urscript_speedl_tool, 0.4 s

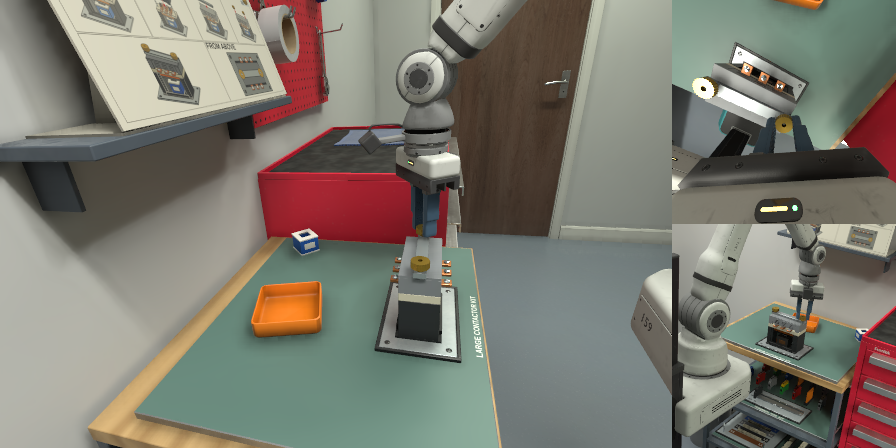R 126 245 531, 1 100 0, -29 1 96, 23. Base. Camera 1199, -3 40 92, 100 7 0

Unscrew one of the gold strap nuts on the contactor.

speedl(in_tool([0.000, 0.000, 0.000, -0.01, 0.01, -2.00]), a=5)
rq_move(225)
set_base([0.000, 0.000, 0.000])
